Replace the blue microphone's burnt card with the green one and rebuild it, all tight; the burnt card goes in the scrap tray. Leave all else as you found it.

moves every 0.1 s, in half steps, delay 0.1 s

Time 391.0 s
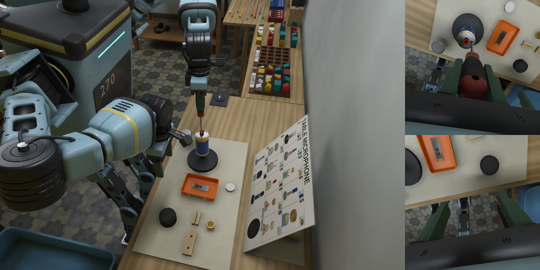C545 R470660382500600500478500402075e431586318 L498643429500600500514500401031e487552497

L498502502500390500500
L498508502500390500500
L498514502500400502500
L500508502500438502500
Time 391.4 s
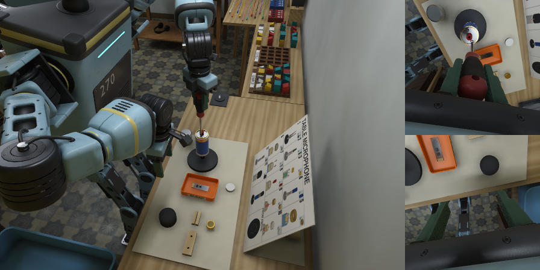C545 R470660382500600500478500402075e431586318 L498643430500600500577500436031e482546493

L500508500500478500500
hold
hold
L500506500500548500500
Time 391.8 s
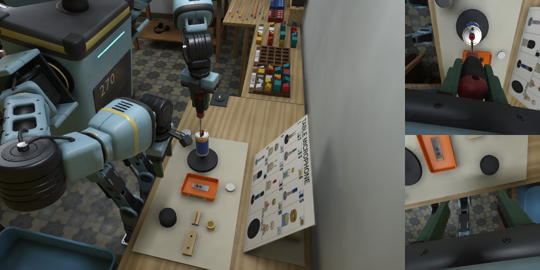C545 R470660382500600500478500402075e431587318 L498644430500600500592500461031e479544490

L502506498500594500500
L504506498500610500500
L504506498498610500500
L504506498498612500500
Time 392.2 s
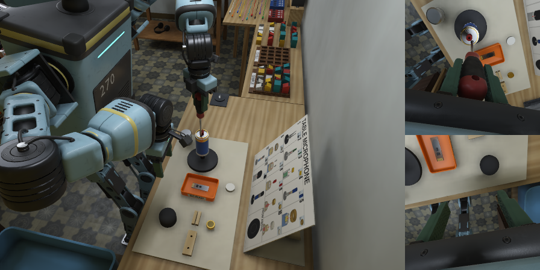C545 R470660382500600500478500402075e431587318 L498644429500600501558501419031e484549494

L504506498498612498500
L504506498498612498500
L504506498498610498500
L504506498498610498500
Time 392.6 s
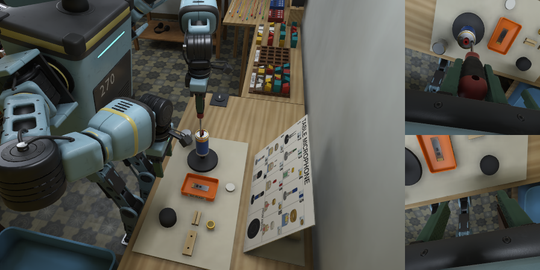C545 R470660382500600500478500402075e431586318 L498644429499600501469500405031e492558499

L502504498498612498500e518528512
L502504498498612498500
L502504498498612498500
L502504498498612498500
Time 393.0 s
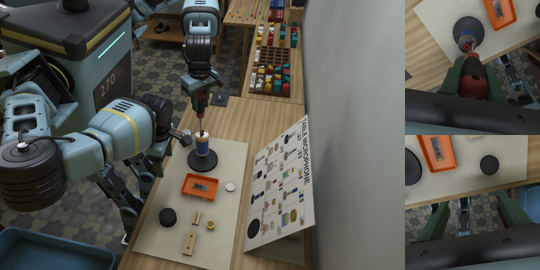C545 R470660382500600500478500402075e431587318 L497644429499600501409500459031e496565501

L502504500498612498500e512526512
L504504500496610498500
L504504500498610498500
L504504500498610498500e512524510
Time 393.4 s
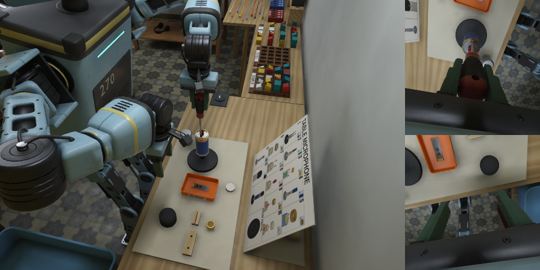C545 R470659382500600500478500402075e431586318 L497644429499600501404499530031e498569503

L504504500498612498500
L504504502498612498500
L504504502498612498500e506520510
L504504502498612498500
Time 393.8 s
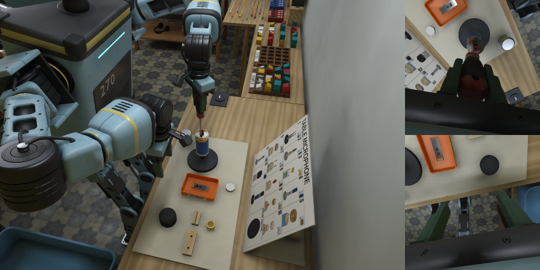C545 R470660382500600500478500402075e431587318 L497644429499600501457499590031e500574504

L504504502498610498500
L506504502498610498500
L506504502498606498500
L506504500500580498500e504510504
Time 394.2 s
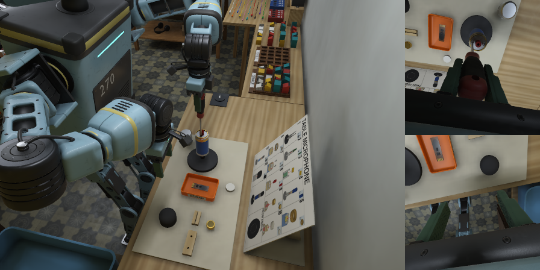C545 R470660382500600500478500402075e431586318 L497644430499600500547500588031e501579506

L504504500500554496500
L504504500500542496500
L502500500500486500500
hold
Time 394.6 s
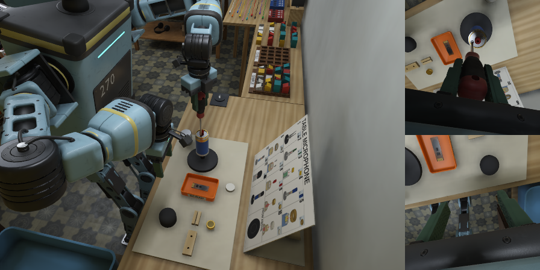C545 R470660382500600500478500402075e431587318 L497644430499600501576500565031e502580506

hold
hold
hold
L502502500500518498500
L504504500498532496500
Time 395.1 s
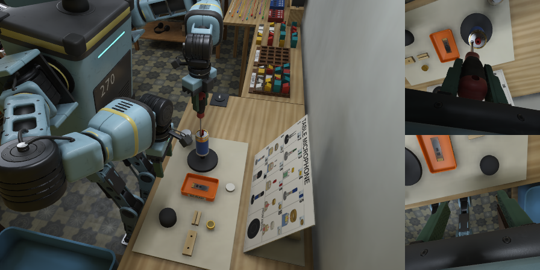C545 R470660382500600500478500402075e431586318 L497644430499600501566501575031e502580506

L504504500498522496500
hold
L506504500500502498500
hold
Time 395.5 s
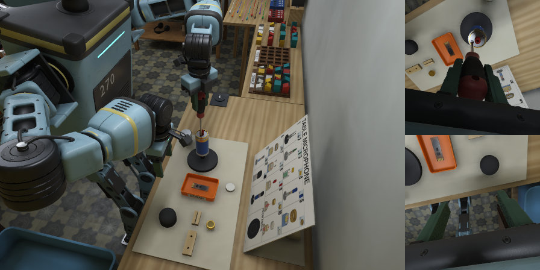C545 R470660382500600500478500402075e431586318 L497644430499600500577501564031e502581506

L504504500
R500500500500500500478 L502500500
L498484500
L496464502500498496500
